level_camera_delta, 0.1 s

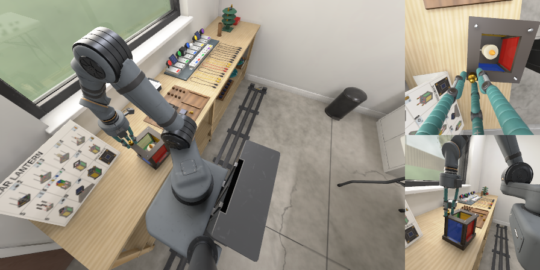R -370 663 366, -1 100 0, 98 1 20, 31. Base. Camera 838, 0 85 53, 100 0 0

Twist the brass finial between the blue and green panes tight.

R500500500499458500469 B500500500
